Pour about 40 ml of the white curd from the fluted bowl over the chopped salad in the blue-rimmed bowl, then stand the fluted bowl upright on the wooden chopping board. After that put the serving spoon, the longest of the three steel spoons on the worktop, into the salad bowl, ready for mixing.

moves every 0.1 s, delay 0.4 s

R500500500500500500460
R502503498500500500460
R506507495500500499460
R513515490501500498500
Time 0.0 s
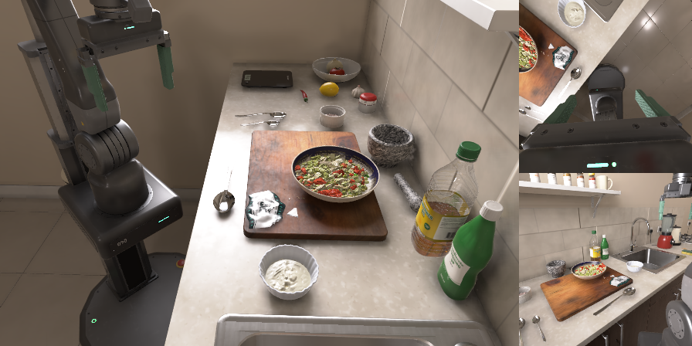C537 R449566389500600500427500432110e388521457

R520523484502500497460
R527531479502500496460
R531536476502500495471
R533538474503500494500
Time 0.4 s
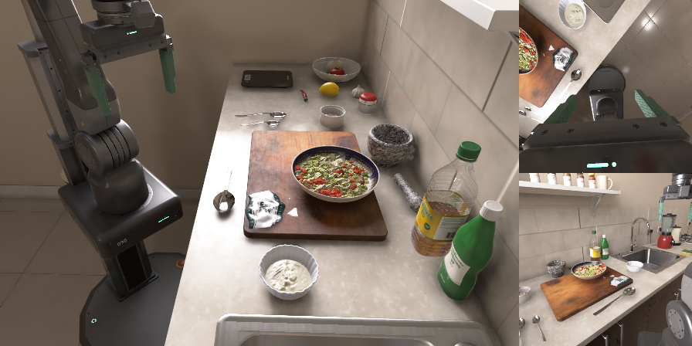C537 R451568388501600500427501432097e389521456

R534538474503500494500
R533538474502500494500
R533538474502500494500
R533538474502500495500
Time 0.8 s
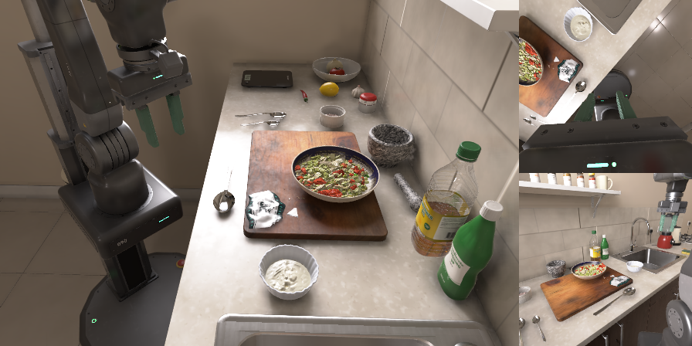C537 R463583379507600504427508432040e398520449

R533538474502500495500
R533538475502500494500
R531538477502500494500
R529538480502500495500
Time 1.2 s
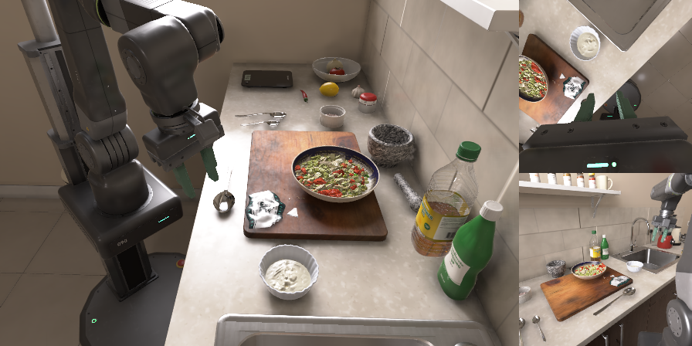C537 R478600367515598509428517432040e412521436

R527539484501500496500
R523539490501500497500
R518538496500500497500
R512531500500500498500
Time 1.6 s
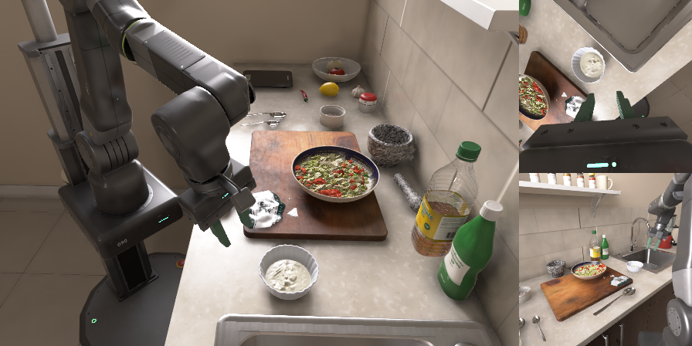C537 R492617356522597512430525433040e427526422

R507520502
R503510502
hold
R499500501
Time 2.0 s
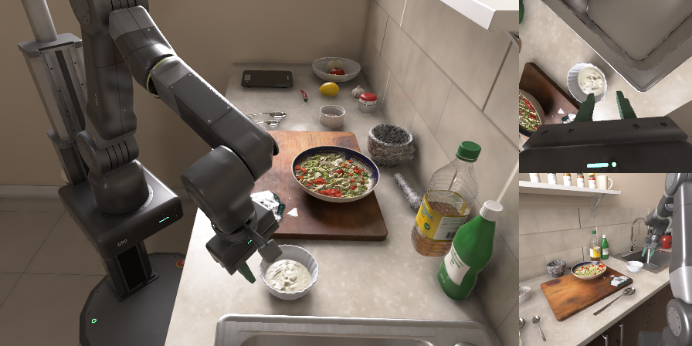C537 R501634352526595514431529433040e438532412

hold
hold
hold
hold
R499498501
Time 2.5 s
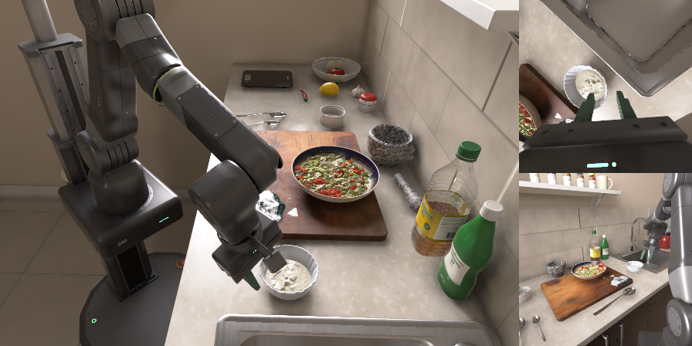C537 R503638353527595514431529433040e440534410

hold
R499499501
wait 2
R501506502
R503513503
R505521504
R506526505
R505523504499500500500
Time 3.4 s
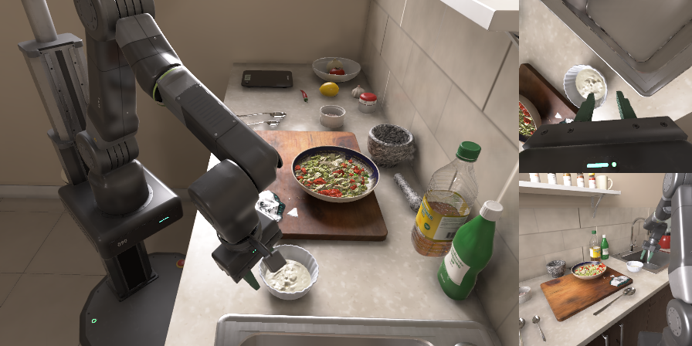C537 R503638353527595514431529433040e440534410

R503516503
R501507502
hold
hold
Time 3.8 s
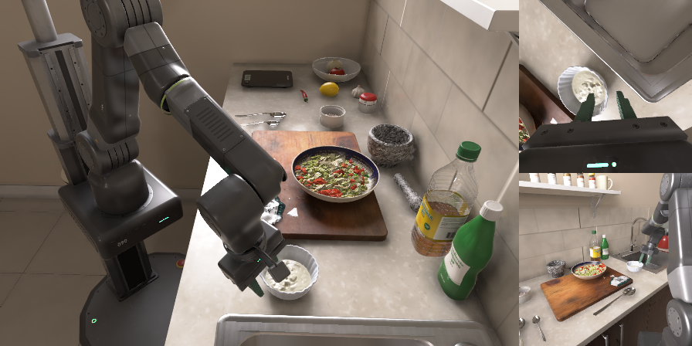C537 R505647354527595514431529433040e444537408

R499499501500500500460
hold
hold
hold
hold
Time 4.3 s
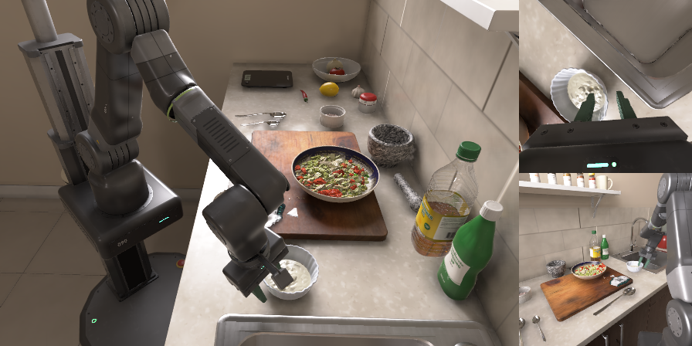C537 R506651355526595513431528433040e446538407

hold
hold
hold
R500494501
R499487501
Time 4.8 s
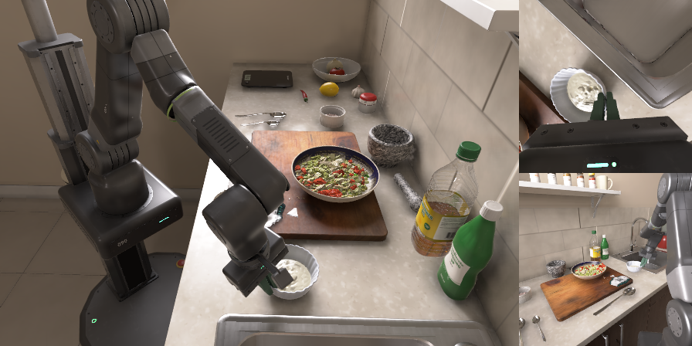C537 R506651355526596513431528433004e446538407

R499475500
R499464501
R501456503
R504455508501498499500
R512466521501494499500
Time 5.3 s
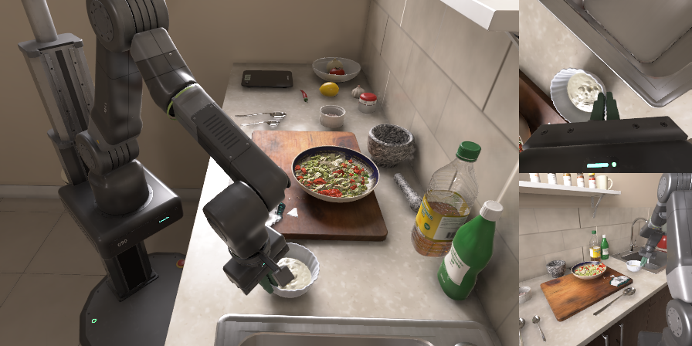C537 R506649355526596513431528433004e445537408

R521480535501491500500
R527491543500488500500
R527497545500487499500
R527499545501488499500
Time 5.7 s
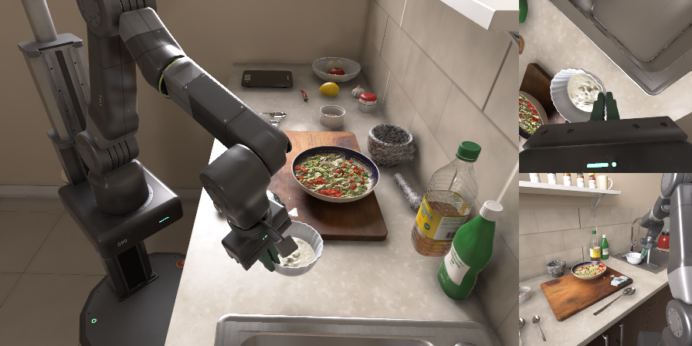C537 R507632357526596514432528432004e440533414

R526498545500488500500
R525497543498488501500
R523496540495489502500
R521494536491490503500
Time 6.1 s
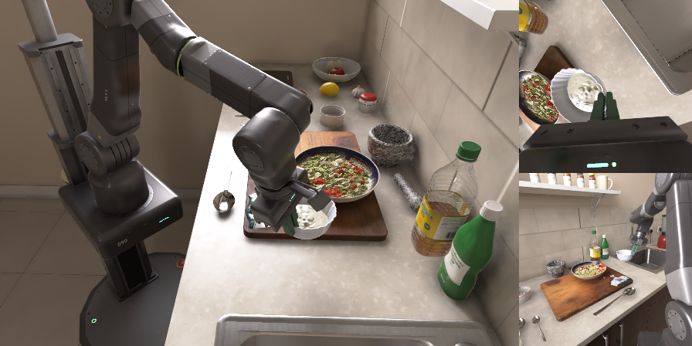C537 R518627374523596518444528422004e442531421

R519492532487491504500
R517491529486492505500
R515492526486493505500
R511493518489494504500
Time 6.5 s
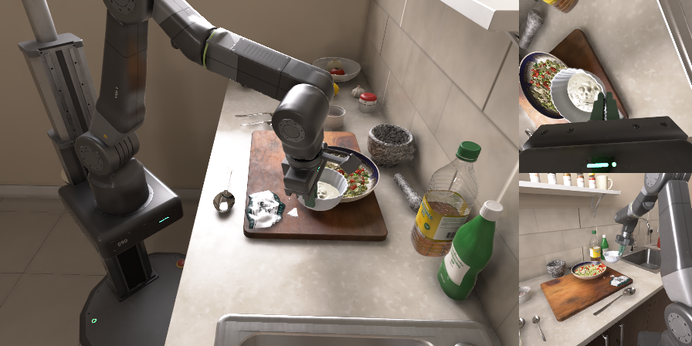C537 R529626392518597517458523412004e446532428

R506494511494496502500
R502496505
R499498502500500500500
R498499500500500500500
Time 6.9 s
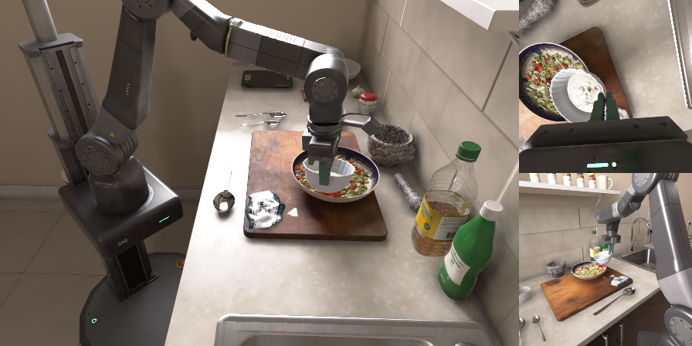C537 R537623405509600498469501405004e451532438

hold
hold
hold
hold
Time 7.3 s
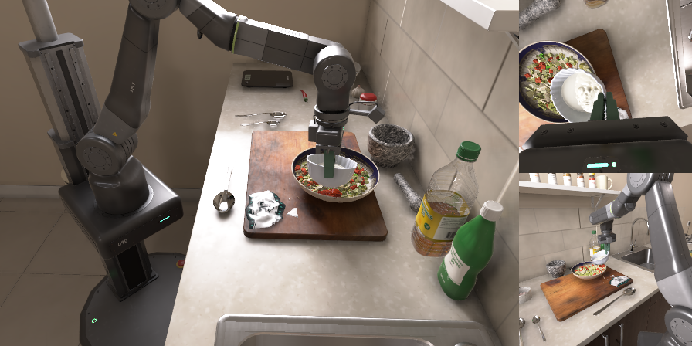C537 R539622408507599493472495404004e452533440

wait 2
R499497500498499500500
R500496501495498501500
R503494504491496502500
R505492505487494503500
R507491506484493503500
R508489507482492503500
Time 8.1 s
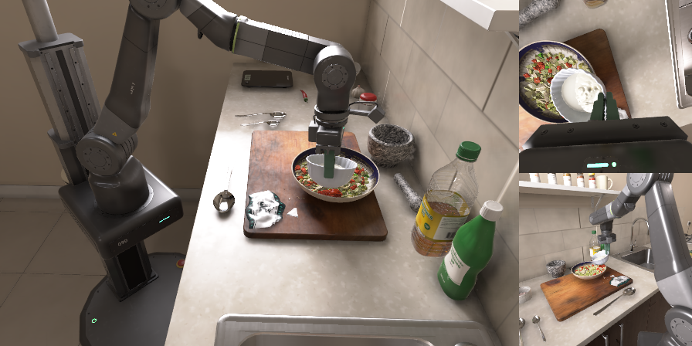C537 R539622408507599491473493404004e452533440

R508488509481491503500
R507487511480491502500
R507488513480491501500
R507488515480491501500
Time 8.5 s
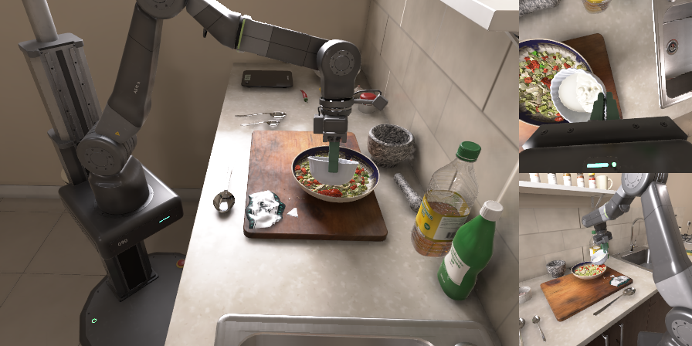C537 R542620410504596473482474405004e454534445

R506488516481491500500
R504488516481492499500
R502489517480492499500
R502490518479492499500
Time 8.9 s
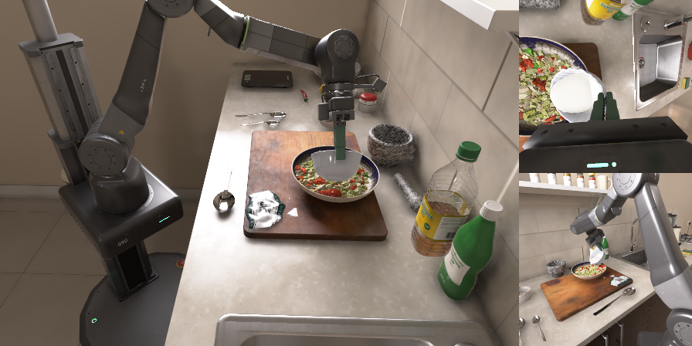C537 R546615415506584446495446416004e456535452

R501491519479494498500
R499492519480497498500
R497493519481499498500
R497495516483499498500
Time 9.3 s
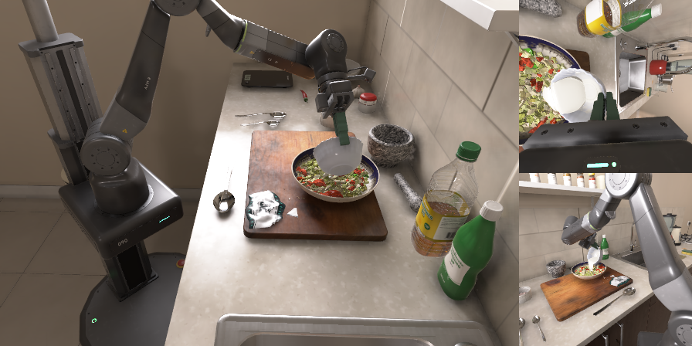C537 R548610422515564424504423436004e456536459

R497497511488500498500
R498497506493500499500
hold
R498499500499500500500
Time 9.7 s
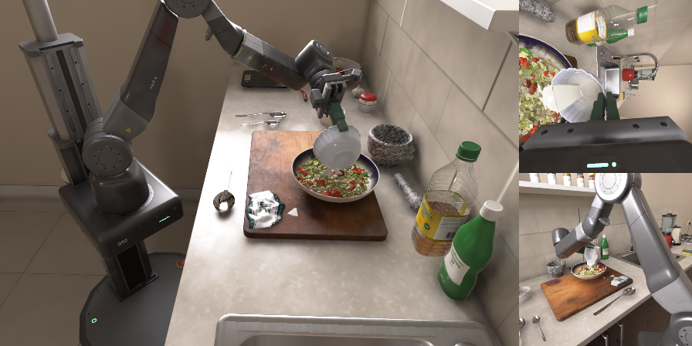C537 R549607431521537410505407463004e460539465

hold
R499499500
hold
hold
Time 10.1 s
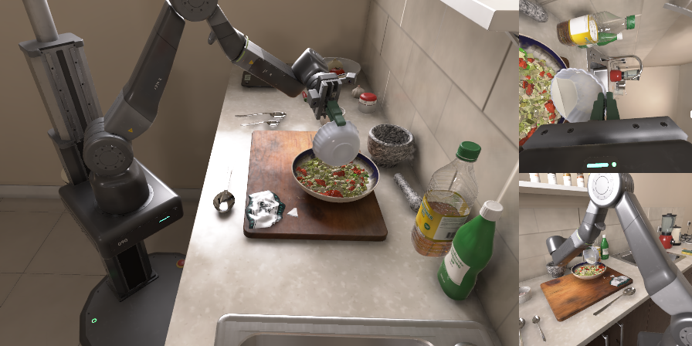C537 R548606434523526406504403474003e462541468

hold
R499499496503500500500
R500501492507501500500
R500503485513502501500
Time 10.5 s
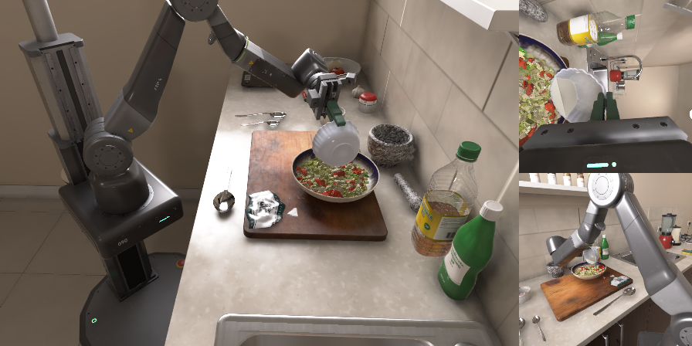C537 R548606434522525406504403475003e462541468

R500505480519502502500
R499506476524504502500
R498507475526506502500
R496510477526507501500
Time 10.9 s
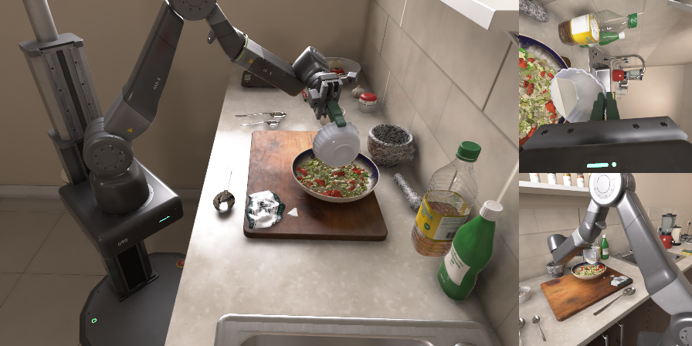C537 R548607433522530407504405470003e461540467

R493511479525509500500
R491511480525510500500
R489512482525511499500
R488512486524511497500
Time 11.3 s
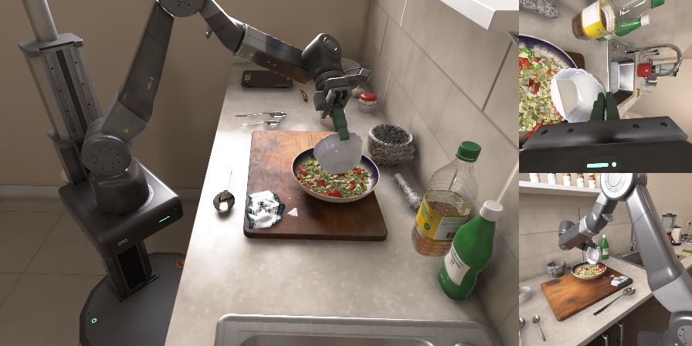C537 R549610423515561422504421439003e457537459

R486511493524510496500
R485509508524510496500
R483508524523511495500
R482507541521511494500
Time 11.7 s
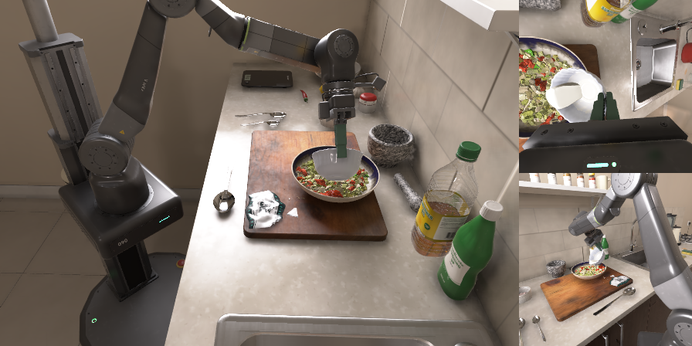C537 R545616414505586449493450414003e456535451

R482505551520510493500
R482505556519510493500
R481505555519510494500
R479504552516510495500
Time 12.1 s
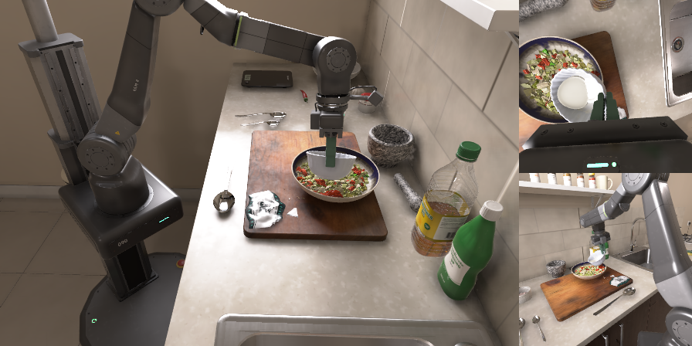C537 R540621417506598482476484404003e451532446

R477504549512510496500
R475504547508510497500
R473505543505510498500
R473509538502509499500
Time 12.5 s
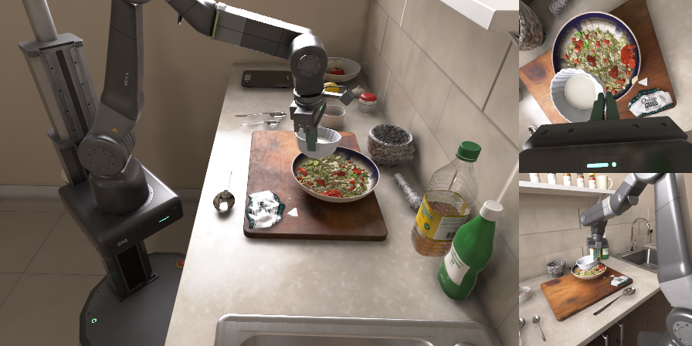C537 R532624440515598509461514409003e440527448

R475516532501508500500
R484527520501505500500
R492534508
R497531501
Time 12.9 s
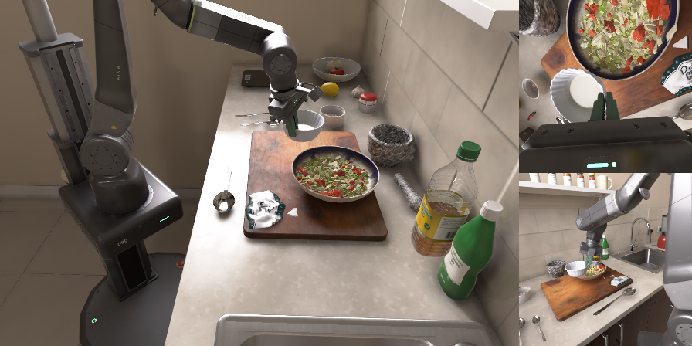C537 R522626460522596518449528419003e428524452

R499523499500500500500
R499516499
R499512500500500499529
hold
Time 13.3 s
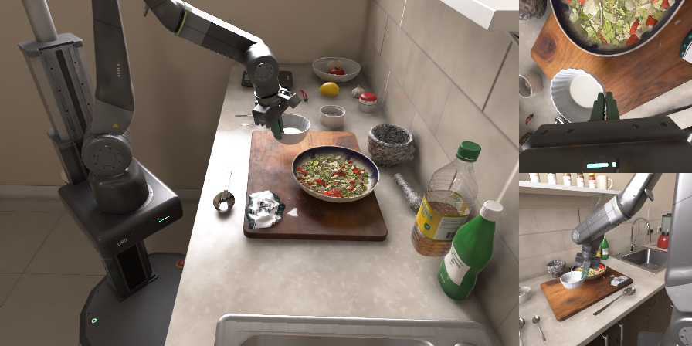C537 R515637470524596517442528423003e428524455

R499501499
hold
hold
hold
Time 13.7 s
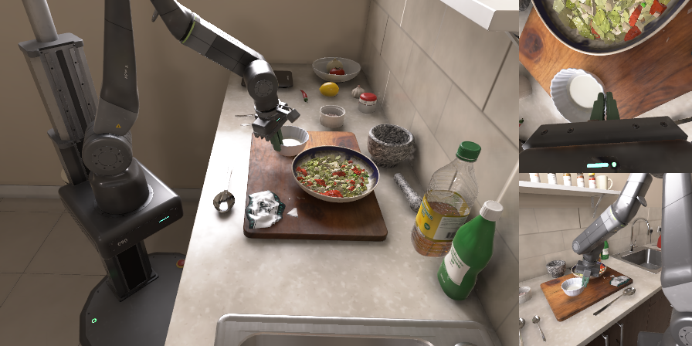C537 R515646470524596517442528423004e434525457

hold
hold
hold
hold
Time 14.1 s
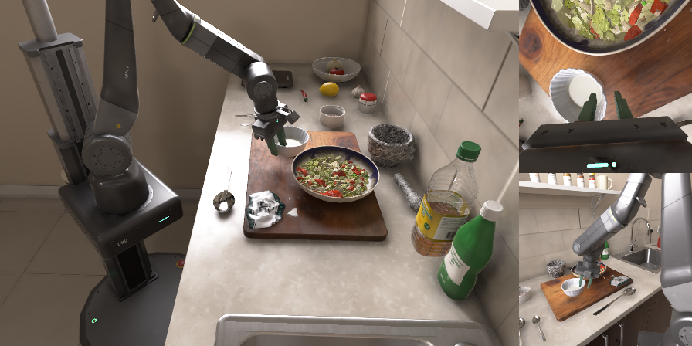C537 R515646470524596517442528423032e434526457

R500499499
hold
hold
hold
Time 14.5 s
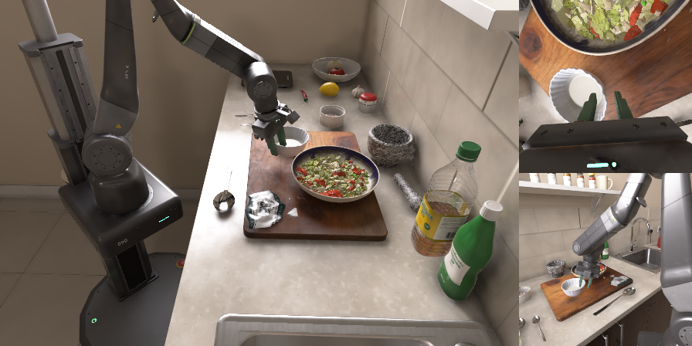C537 R515646470524596517442528423032e434526457

hold
R498494498
R496487497
R493476495
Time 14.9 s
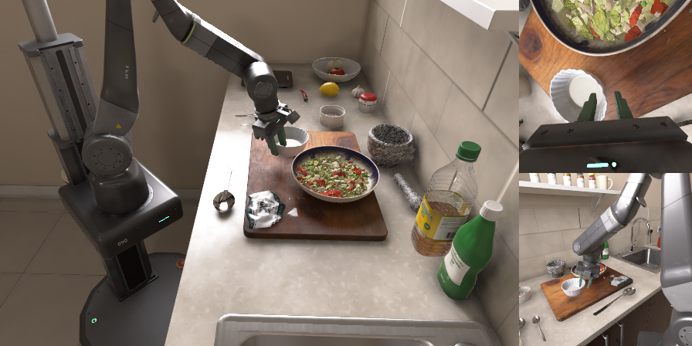C537 R515646470524596517442528423032e434526457

R490468493500501501500
R485465490500505502500
R480468486500510503500
R475480483500516506500
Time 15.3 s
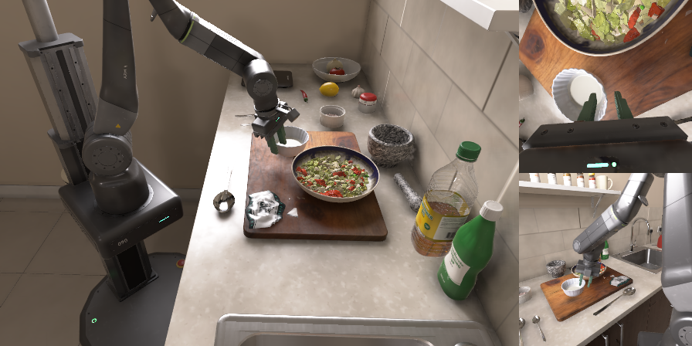C537 R514644469524596517442528423032e432525456

R472492481499521507500
R472498480498524508500
R471498480499524508500
R471498481499524508500
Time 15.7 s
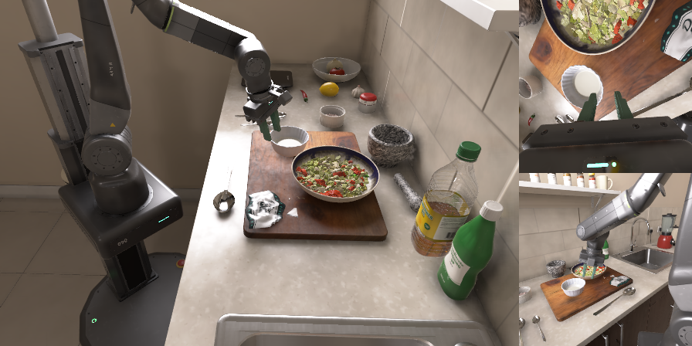C537 R508630465523596515436527428032e418521451

R470498481499524508500
R471500481499524508500
R472503482499523508500
R476515484499519507500
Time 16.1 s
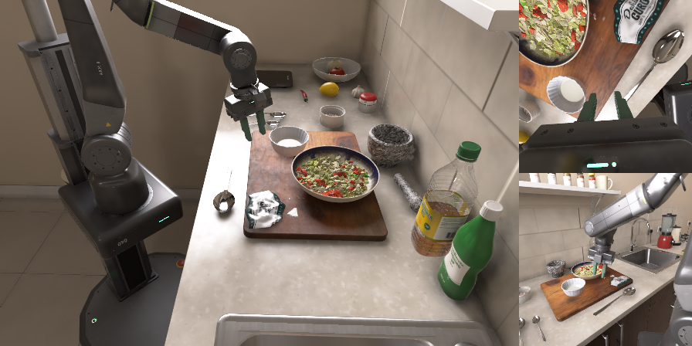C537 R496627457516598507413517454032e409520449

R481527488499515505500
R489534493499509504500
R496535497500504502500
R499527499500501500500
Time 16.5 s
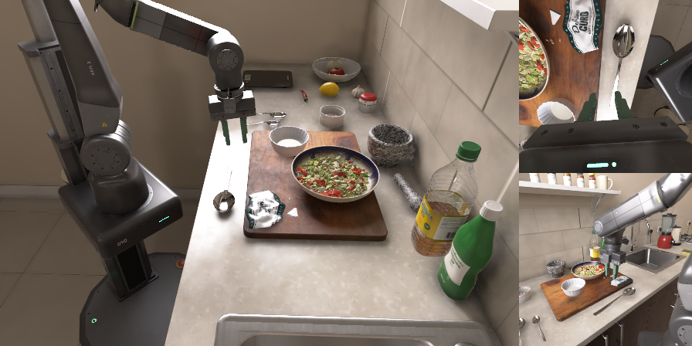C537 R484628449505600502401506488032e402520447

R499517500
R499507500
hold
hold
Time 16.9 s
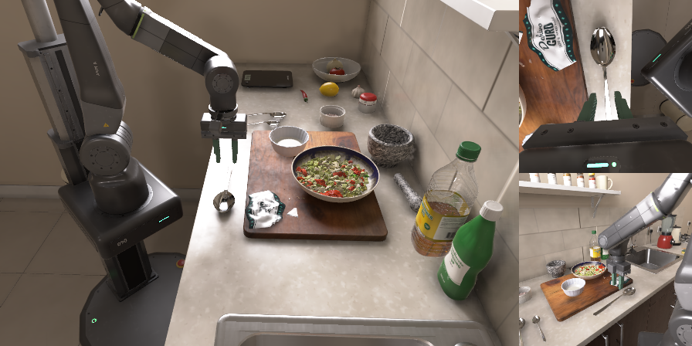C537 R478641445500600501400500504032e410520448

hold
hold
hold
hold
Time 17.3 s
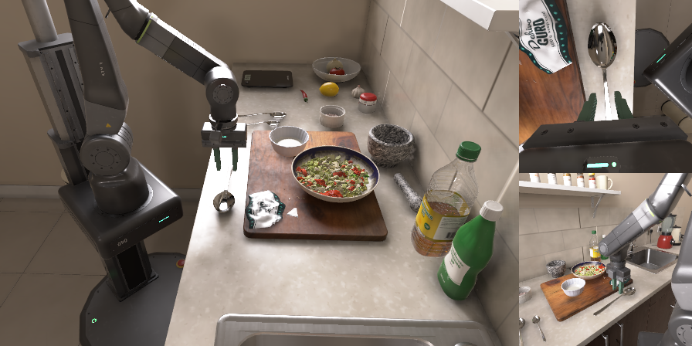C537 R478646445500600500400500504032e414521449

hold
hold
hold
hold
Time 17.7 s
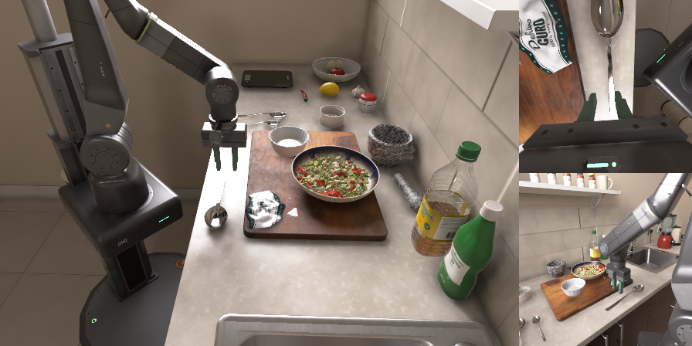C537 R478646445500600501400500503032e414521449

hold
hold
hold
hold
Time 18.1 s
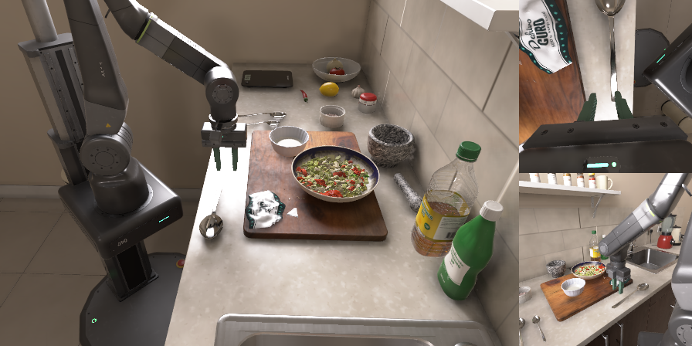C537 R478646445500600501400500503032e414521449

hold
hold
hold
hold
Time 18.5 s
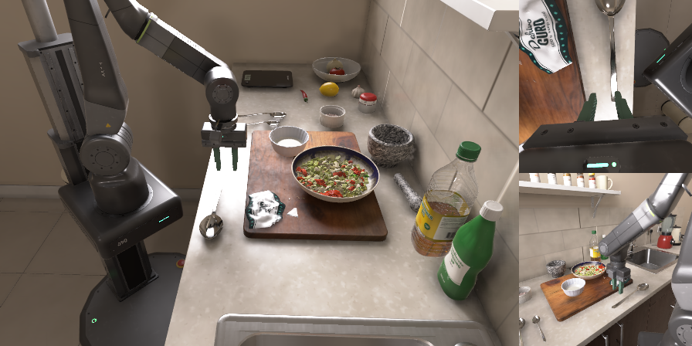C537 R478646445500600501400500503032e414521449

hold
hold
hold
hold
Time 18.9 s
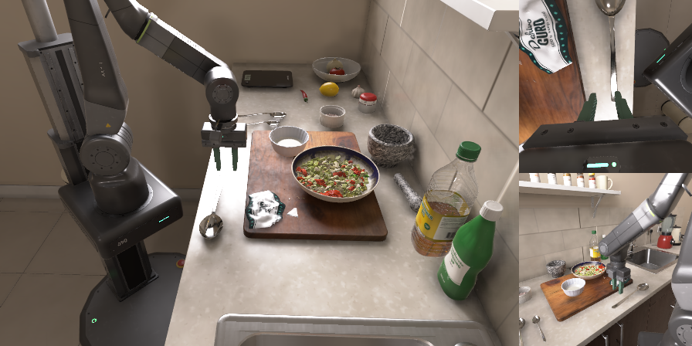C537 R478646445500600501400500503032e414521449

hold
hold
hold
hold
